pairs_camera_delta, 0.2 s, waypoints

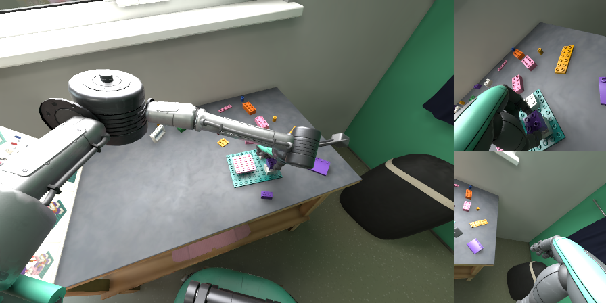R 400 -44 177, 4 61 79, 20 -78 59, 96, tips 15 -12 123, 21 106 124, 4 106 125, -13 107 122, -28 104 102. L 140 31 539, 4 62 79, 20 77 -61, 15, tips 15 -26 124, 15 -67 125, 7 -45 63, -10 -42 56, -22 -42 51. Base. Head 12 40. Camera 507, -5 -61 -79

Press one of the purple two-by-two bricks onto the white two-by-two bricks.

R: position x=+0 y=+0 z=+0 | L: position x=+0 y=-1 z=+0 rotation rx=+0.1 ry=+0.2 rz=+0.0 grip=-15 thumb thumb_x=+1 thumb_y=-14 thumb_z=-4 index index_x=+2 index_y=+14 index_z=-4 middle middle_x=+0 middle_y=+0 middle_z=+0 ring ring_x=+0 ring_y=+0 ring_z=+0 little little_x=+0 little_y=+0 little_z=+0 | base forward=+0 left=+0 turn_left=+0.0
